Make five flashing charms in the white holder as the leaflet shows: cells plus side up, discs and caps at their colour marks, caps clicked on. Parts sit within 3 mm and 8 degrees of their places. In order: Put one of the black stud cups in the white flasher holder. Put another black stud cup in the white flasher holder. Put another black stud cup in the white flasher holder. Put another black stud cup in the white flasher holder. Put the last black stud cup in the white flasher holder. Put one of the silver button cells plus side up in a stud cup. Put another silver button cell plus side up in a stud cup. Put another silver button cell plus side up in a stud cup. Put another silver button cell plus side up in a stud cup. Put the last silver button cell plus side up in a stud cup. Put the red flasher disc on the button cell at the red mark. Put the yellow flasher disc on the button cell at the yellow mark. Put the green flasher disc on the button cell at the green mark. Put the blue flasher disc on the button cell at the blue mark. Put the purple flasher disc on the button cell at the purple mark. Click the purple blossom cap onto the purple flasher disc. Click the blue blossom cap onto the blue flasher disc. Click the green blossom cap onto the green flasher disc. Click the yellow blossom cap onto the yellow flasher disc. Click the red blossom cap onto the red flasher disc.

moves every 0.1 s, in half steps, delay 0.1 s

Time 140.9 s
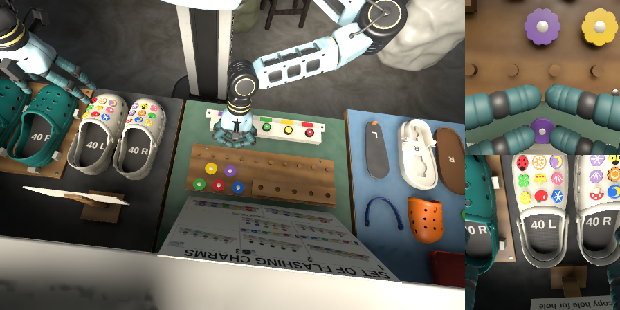C569 R409619329500600500599500484112t519434631i519566631m481566631r481434631e363575389 L508665319496594466401500511001t519509607i519491606m481487609r481513609e581594358

L457510584
L469516561e474510480
L484514535
hold
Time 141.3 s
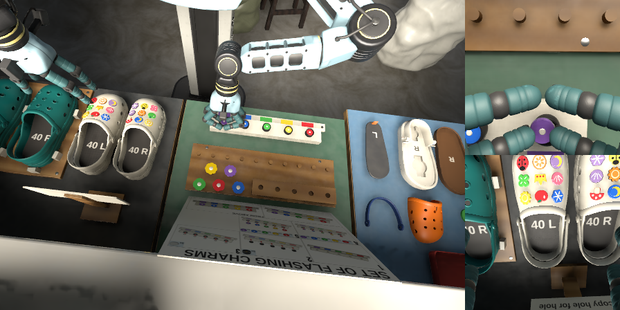C569 R409619329500600500599500484112t519434631i519566631m481566631r481434631e363575389 L501667331497594466401500511001t519509607i519491606m481487609r481513609e577596355

hold
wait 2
L501502502
L501506502
L501508502
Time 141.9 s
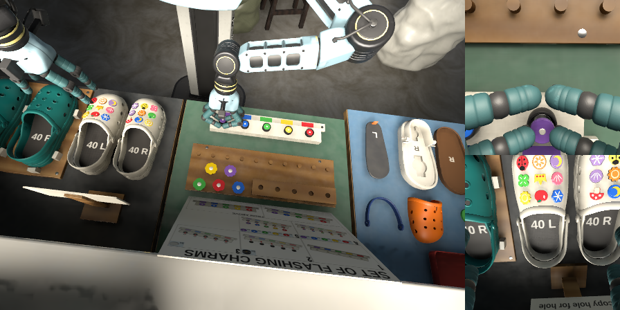C569 R409619329500600500599500484112t519434631i519566631m481566631r481434631e363575389 L500668333496594466401500511001t519509607i519491606m481487609r481513609e576596354

L501506502
hold
hold
L499500503
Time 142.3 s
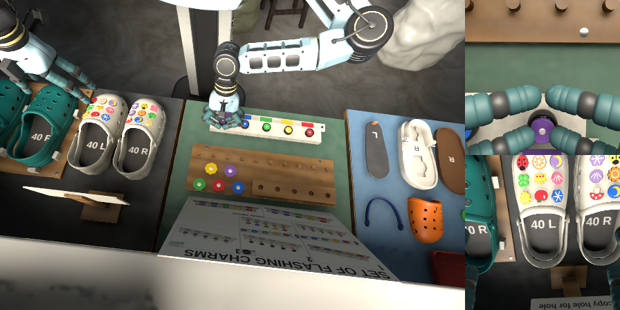C569 R409619329500600500599500484112t519434631i519566631m481566631r481434631e363575389 L501669333497594466401500511001t519509607i519491606m481487609r481513609e576597354

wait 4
L501498502
L501496502t500503501i500498501m500503498r500498498
Lt500507501i500493502m500497499r500503499
Lt500509502i500490503m500494500r500506500
Lt500507501i500491502m500493500
